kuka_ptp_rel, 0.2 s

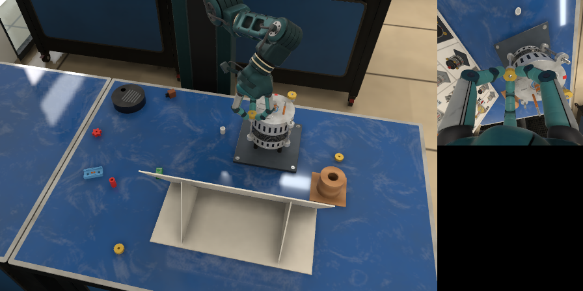R joints -46 34 77 -43 -110 -99, 454 289 176, 1 0 -100, -64 77 0, 21, tips 0 -19 151, 16 10 151, -15 9 151. Torso joints 776. Base. Camera 1214 387 981, -61 -16 -78, -24 97 -1

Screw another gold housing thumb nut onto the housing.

PTP_REL {A1 -0.07, A2 -0.32, A3 0.63, A4 0.01, A5 0.50, A6 -0.98}
GRIP(5.8)
SET_thumb({thumb_x 0.0, thumb_y -2.1, thumb_z 0.7})
SET_index({index_x 4.5, index_y 2.6, index_z 1.9})
SET_middle({middle_x -4.2, middle_y 2.5, middle_z 2.0})
